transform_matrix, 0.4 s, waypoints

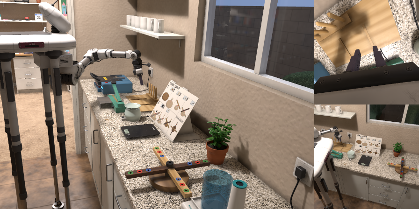R 769 -88 1073, 22 -6 -97, -46 -89 -5, 33. Base. Camera -326 -1894 1626, 54 78 -33, 83 -56 4
matrix: 0.859 -0.460 0.224 0.769 -0.458 -0.887 -0.064 -0.088 0.228 -0.047 -0.973 1.073; gripper: 0.033
base: 0.000 0.000 0.000

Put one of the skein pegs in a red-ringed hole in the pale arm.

matrix: 0.893 -0.107 0.437 0.916 -0.097 -0.994 -0.046 -0.057 0.439 -0.002 -0.898 1.040
